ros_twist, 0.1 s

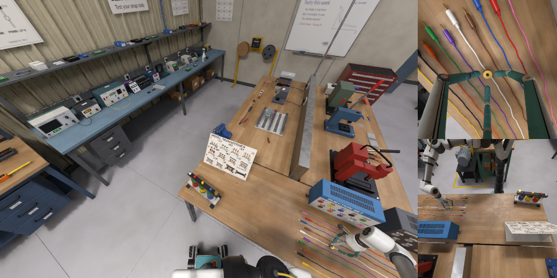R 147 -793 49, 0 0 -100, -1 -100 0, 40, tips 0 -26 200, 23 13 200, -23 13 200. Base. Camera 52 -17 1136, 69 -1 -73, -2 -100 -1

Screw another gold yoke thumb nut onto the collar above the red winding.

twist: {linear: {x: 0.000, y: 0.000, z: 0.000}, angular: {x: 0.00, y: 0.00, z: 0.00}}
gripper: {position: 0.040}
thumb: {thumb_x: 0.000, thumb_y: 0.000, thumb_z: 0.000}
index: {index_x: 0.000, index_y: 0.000, index_z: 0.000}
middle: {middle_x: 0.000, middle_y: 0.000, middle_z: 0.000}
cmd_vel: {linear: {x: 0.000, y: 0.000}, angular: {z: 0.00}}
